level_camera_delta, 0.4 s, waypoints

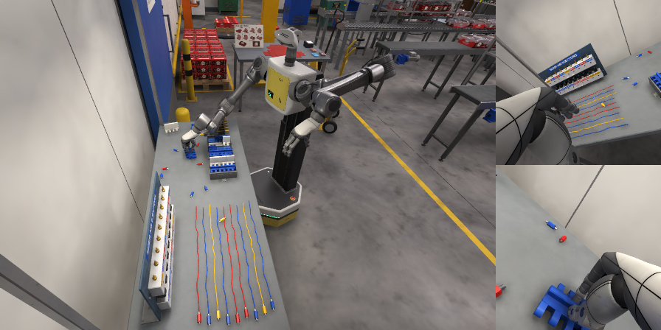R -329 1026 1234, 0 100 0, -95 0 -33, 0, tips 17 39 134, 18 58 136, 7 47 75, -11 44 67. L 252 663 850, 0 100 0, 86 0 51, 104, tips 9 10 133, 25 -112 135, 6 -113 135, -11 -113 131. Base. Camera 1066, 4 68 74, 100 -5 0

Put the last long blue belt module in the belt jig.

R514413502500490500501t502516495i503485494m500500496r500502497 L500500500 B500500500
